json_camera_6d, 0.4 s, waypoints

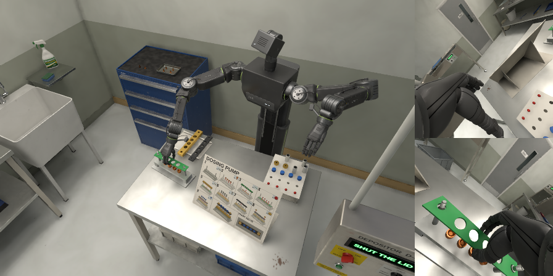R -211 130 1534, 6 70 71, -58 61 -55, 35, tips 12 14 104, 19 62 105, 6 62 105, -8 36 47, -19 35 43. L 449 36 1174, 5 69 72, 64 -58 50, 81, tips 13 10 103, 18 -89 104, 3 -90 105, -11 -90 102, -24 -88 86. Base. Camera 2197, -5 -69 -72
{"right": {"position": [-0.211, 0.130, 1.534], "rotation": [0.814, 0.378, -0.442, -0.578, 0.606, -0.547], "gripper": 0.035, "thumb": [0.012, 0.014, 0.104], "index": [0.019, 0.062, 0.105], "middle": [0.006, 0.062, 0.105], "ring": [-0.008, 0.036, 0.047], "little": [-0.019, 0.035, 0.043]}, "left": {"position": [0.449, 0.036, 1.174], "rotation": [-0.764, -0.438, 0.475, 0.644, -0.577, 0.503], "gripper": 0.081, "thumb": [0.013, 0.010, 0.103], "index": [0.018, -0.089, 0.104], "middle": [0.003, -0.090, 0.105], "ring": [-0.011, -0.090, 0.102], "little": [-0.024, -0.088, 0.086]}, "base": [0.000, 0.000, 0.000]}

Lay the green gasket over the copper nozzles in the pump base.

{"right": {"position": [-0.212, 0.133, 1.536], "rotation": [0.814, 0.377, -0.442, -0.578, 0.606, -0.547], "gripper": 0.020, "thumb": [0.013, 0.030, 0.101], "index": [0.020, 0.055, 0.104], "middle": [0.005, 0.054, 0.103], "ring": [-0.008, 0.035, 0.047], "little": [-0.018, 0.035, 0.043]}, "left": {"position": [0.449, 0.036, 1.174], "rotation": [-0.764, -0.437, 0.475, 0.643, -0.577, 0.503], "gripper": 0.081, "thumb": [0.013, 0.010, 0.103], "index": [0.018, -0.089, 0.104], "middle": [0.003, -0.090, 0.105], "ring": [-0.011, -0.090, 0.102], "little": [-0.024, -0.088, 0.086]}, "base": [0.000, 0.000, 0.000]}
